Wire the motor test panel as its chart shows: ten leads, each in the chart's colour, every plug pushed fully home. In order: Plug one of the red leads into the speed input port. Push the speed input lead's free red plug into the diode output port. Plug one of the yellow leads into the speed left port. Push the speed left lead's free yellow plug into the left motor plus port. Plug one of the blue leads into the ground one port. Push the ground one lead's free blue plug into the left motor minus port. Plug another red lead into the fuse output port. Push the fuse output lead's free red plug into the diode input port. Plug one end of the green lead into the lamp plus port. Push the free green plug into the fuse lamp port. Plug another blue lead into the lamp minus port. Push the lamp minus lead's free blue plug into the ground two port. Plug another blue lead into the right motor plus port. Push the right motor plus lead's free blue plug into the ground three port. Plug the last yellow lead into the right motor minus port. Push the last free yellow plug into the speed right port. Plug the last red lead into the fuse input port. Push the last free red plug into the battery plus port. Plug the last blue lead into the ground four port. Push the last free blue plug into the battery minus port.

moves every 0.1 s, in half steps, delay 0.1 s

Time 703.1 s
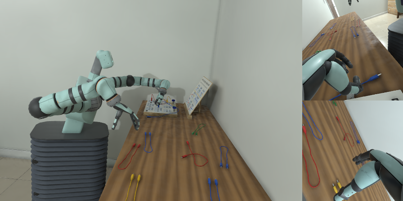C514 R477590484502599485597501524081t513490603i518589604m503590605e386574483 L516616679454588489477500597013t514479590i514442591m506464562e460574713

L492564486496500516500
L491540495
L492518499500500500500
hold
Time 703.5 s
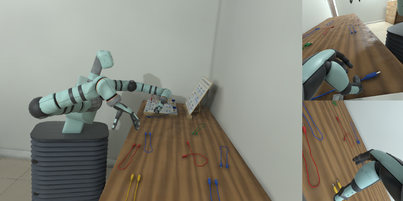C514 R477590484502599485597501524081t513490603i518589604m503590605e386574483 L515628676444582487477500597013t514479590i514442591m506464562e464583707

L497498501
hold
hold
hold
hold
